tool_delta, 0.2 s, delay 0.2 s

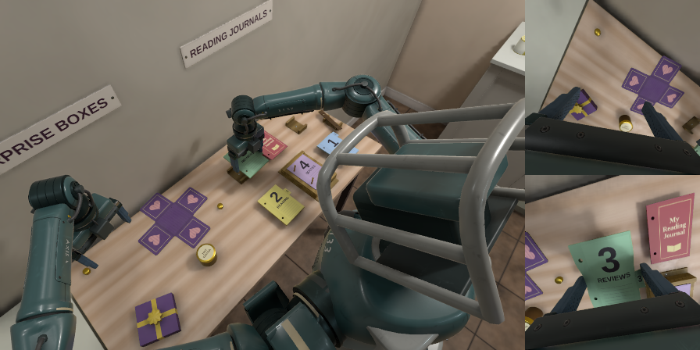R -56 732 573, 0 100 1, 69 -1 73, 94. L -366 637 260, -1 100 1, 39 0 92, 110. Base. Camera 822, -1 82 57, 100 1 0

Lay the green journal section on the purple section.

R433558500500500500499 L500500500
